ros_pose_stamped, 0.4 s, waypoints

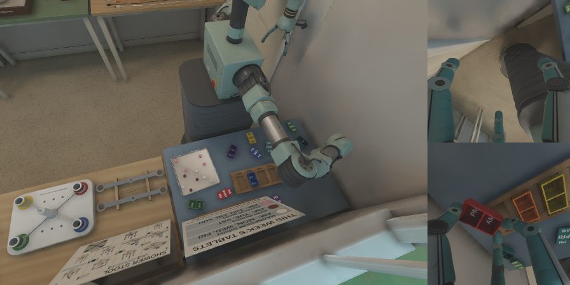R 308 -518 81, 7 3 -100, -47 88 0, 54, tips 0 -76 147, 13 5 146, -14 5 146. L 354 119 295, 0 0 -100, 0 -100 0, 142, tips 0 82 147, 71 -41 147, -71 -41 147. Base. Camera -325 -693 959, 20 43 -88, 95 -30 7
right_pose: {position: {x: 0.3080, y: -0.5176, z: 0.0812}, orientation: {x: -0.244, y: 0.969, z: 0.007, w: 0.039}}
right_gripper: {position: 0.0541}
right_thumb: {thumb_x: 0.0000, thumb_y: -0.0763, thumb_z: 0.1469}
right_index: {index_x: 0.0126, index_y: 0.0054, index_z: 0.1460}
right_middle: {middle_x: -0.0143, middle_y: 0.0051, middle_z: 0.1455}
left_pose: {position: {x: 0.3536, y: 0.1190, z: 0.2950}, orientation: {x: -1.000, y: 0.000, z: 0.001, w: 0.001}}
left_gripper: {position: 0.1421}
left_thumb: {thumb_x: 0.0000, thumb_y: 0.0820, thumb_z: 0.1466}
left_index: {index_x: 0.0711, index_y: -0.0411, index_z: 0.1465}
left_middle: {middle_x: -0.0711, middle_y: -0.0411, middle_z: 0.1465}
base: {forward: 0.0000, left: 0.0000, turn_left: 0.000}

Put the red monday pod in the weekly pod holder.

right_pose: {position: {x: 0.3059, y: -0.4723, z: 0.0614}, orientation: {x: 0.014, y: 0.998, z: 0.030, w: 0.057}}
right_gripper: {position: 0.0387}
right_thumb: {thumb_x: 0.0000, thumb_y: -0.0548, thumb_z: 0.1512}
right_index: {index_x: 0.0103, index_y: -0.0081, index_z: 0.1413}
right_middle: {middle_x: -0.0118, middle_y: -0.0073, middle_z: 0.1410}
left_pose: {position: {x: 0.3534, y: 0.1191, z: 0.2951}, orientation: {x: -1.000, y: 0.000, z: 0.001, w: 0.001}}
base: {forward: 0.0002, left: -0.0001, turn_left: 0.000}
